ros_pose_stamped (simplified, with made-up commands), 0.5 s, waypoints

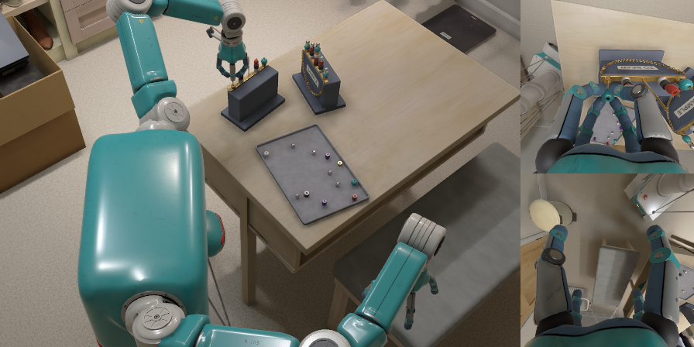R 528 -178 302, 0 0 -100, 0 100 0, 126, tips 0 -73 123, 72 0 123, 0 72 123, -72 0 123. L 221 629 183, 0 -1 -100, 5 100 -1, 14, tips 0 15 123, 14 0 123, 0 -13 123, -14 0 123. Base. Camera 173 -791 1514, 6 61 -79, 100 -8 1
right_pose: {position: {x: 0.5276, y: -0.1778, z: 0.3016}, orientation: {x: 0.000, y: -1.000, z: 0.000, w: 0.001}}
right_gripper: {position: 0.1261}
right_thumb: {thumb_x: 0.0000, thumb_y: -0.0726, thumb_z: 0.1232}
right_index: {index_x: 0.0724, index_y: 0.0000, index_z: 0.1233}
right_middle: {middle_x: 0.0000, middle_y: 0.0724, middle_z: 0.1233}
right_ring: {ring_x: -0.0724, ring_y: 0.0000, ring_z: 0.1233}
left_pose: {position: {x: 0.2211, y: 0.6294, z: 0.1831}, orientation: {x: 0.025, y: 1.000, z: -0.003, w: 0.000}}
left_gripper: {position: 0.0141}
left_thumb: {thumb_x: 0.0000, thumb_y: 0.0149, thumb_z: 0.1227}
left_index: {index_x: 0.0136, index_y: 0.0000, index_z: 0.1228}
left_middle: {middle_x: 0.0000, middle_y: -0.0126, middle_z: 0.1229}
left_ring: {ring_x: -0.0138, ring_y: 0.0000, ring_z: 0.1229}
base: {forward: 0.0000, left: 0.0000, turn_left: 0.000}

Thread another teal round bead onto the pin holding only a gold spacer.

right_pose: {position: {x: 0.5277, y: -0.1779, z: 0.3015}, orientation: {x: 0.000, y: -1.000, z: 0.000, w: 0.001}}
right_thumb: {thumb_x: 0.0000, thumb_y: -0.0725, thumb_z: 0.1232}
right_middle: {middle_x: 0.0000, middle_y: 0.0723, middle_z: 0.1233}
right_ring: {ring_x: -0.0723, ring_y: 0.0000, ring_z: 0.1233}
left_pose: {position: {x: 0.2211, y: 0.6294, z: 0.1599}, orientation: {x: 0.024, y: 1.000, z: -0.003, w: 0.001}}
left_gripper: {position: 0.0000}
left_thumb: {thumb_x: 0.0000, thumb_y: 0.0059, thumb_z: 0.1182}
left_index: {index_x: 0.0015, index_y: 0.0020, index_z: 0.1168}
left_middle: {middle_x: -0.0010, middle_y: -0.0005, middle_z: 0.1160}
left_ring: {ring_x: -0.0008, ring_y: 0.0020, ring_z: 0.1158}
base: {forward: 0.0002, left: 0.0000, turn_left: 0.000}
